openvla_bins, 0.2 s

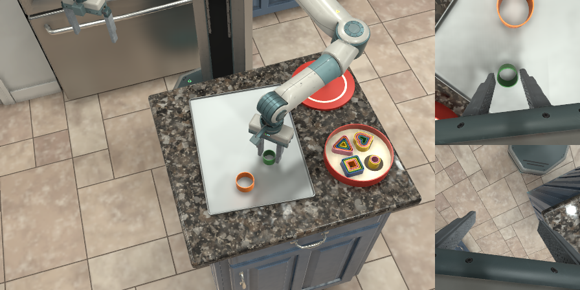R -407 -370 1738, 6 53 84, 94 25 -22, 128. L 168 32 1683, 5 53 84, -88 -38 29, 51. Base. Camera 1481, -6 -53 -84

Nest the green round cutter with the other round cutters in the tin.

128 128 128 128 128 128 255 128 129 128 129 128 128 102 128 128 128
